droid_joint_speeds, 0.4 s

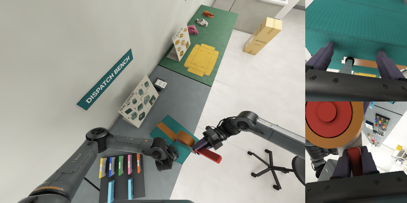R joints 70 76 -103 113 -59 55 -38, 229 -233 408, -51 80 -32, -53 -58 -61, 26. L joints 43 7 -96 108 -62 -68 124, 247 -119 251, 33 -31 -89, 67 74 0, 93. Torso joints 761. Base. Head 0 64. Camera 222 0 1003, 44 0 -90, 0 -100 0

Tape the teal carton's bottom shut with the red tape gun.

[-0.24, 0.36, -0.33, -0.32, -0.36, 0.23, -1.73, 1.00, 0.00, 0.00, 0.00, 0.00, 0.00, 0.00, 0.00, 0.00, 0.000, 0.000, 0.000, 0.000, 0.00, 0.00]
